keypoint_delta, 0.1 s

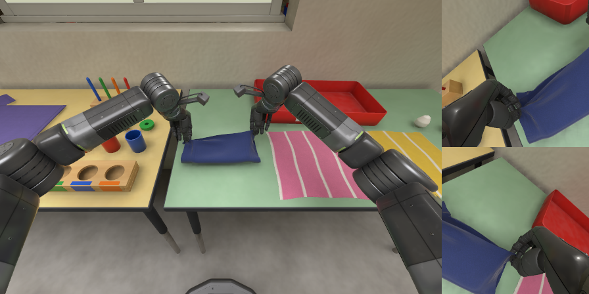R 120 435 471, -6 97 -24, -4 23 97, 0, tips 15 45 122, 21 56 125, 4 55 124, -13 52 122, -27 54 109. L -118 444 448, 6 97 -23, -3 -23 -97, 0, tips 15 -44 123, 21 -57 125, 4 -55 125, -13 -51 122, -27 -54 109. Base. Head 0 40. Camera 512, 0 74 68, 100 0 0

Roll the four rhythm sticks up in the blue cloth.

R500510500500502504500501504t501505498i499495499m500500500r500501500l500500500 L500508500500502504500501504t501493497i500507497m500501500r500499500l500499500
